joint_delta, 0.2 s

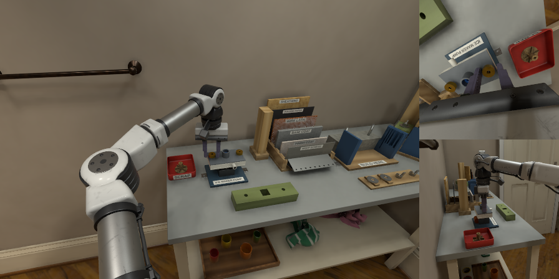R joints -6 99 84 72 83 99 143, 767 -310 908, -1 -1 -100, 49 87 -1, 35. Torso joints 529. Camera 250 -40 1342, 75 -38 -54, -45 -89 0

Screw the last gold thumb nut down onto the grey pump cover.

R500508512498487492189506
